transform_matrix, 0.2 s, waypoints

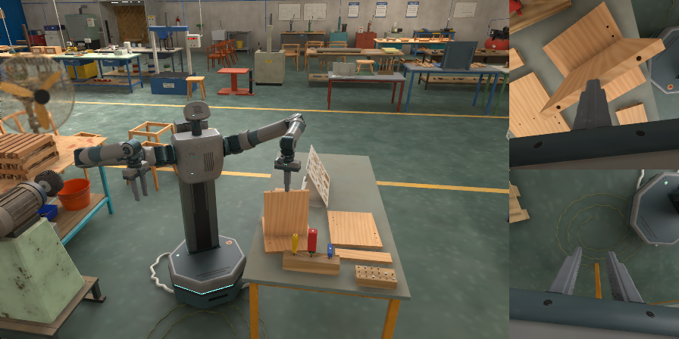R 465 -388 351, 0 2 -100, -64 77 1, 42. L 618 337 313, 1 1 -100, -69 -72 -2, 0. Base. Camera 2073 -405 1220, -84 32 -44, 36 93 -1
right matrix: -0.766 -0.643 0.005 0.465 -0.642 0.766 0.021 -0.388 -0.017 0.013 -1.000 0.351; gripper: 0.042
left matrix: 0.720 -0.694 0.014 0.618 -0.694 -0.720 0.009 0.337 0.004 -0.017 -1.000 0.313; gripper: 0.000
base: 0.000 0.000 0.000

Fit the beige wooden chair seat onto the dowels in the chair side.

right matrix: -0.766 -0.643 0.003 0.467 -0.642 0.766 0.018 -0.387 -0.014 0.012 -1.000 0.351
left matrix: 0.719 -0.695 -0.002 0.617 -0.695 -0.719 0.003 0.336 -0.004 -0.001 -1.000 0.274
